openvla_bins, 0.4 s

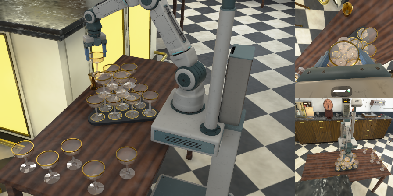R -272 -221 1688, -2 84 54, 84 -28 46, 85. Base. Camera 1015, 1 -84 -54

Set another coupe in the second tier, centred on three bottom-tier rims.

190 121 161 127 152 142 193 128 128 128
